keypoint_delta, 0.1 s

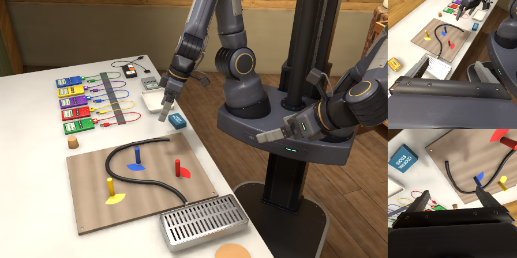R -98 693 1060, -38 91 -13, 0 -14 -99, 110. L 193 534 735, -64 61 47, 66 12 74, 110. Camera 832, 0 59 81, 100 0 0

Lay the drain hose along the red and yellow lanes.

R510499498505499507513511506
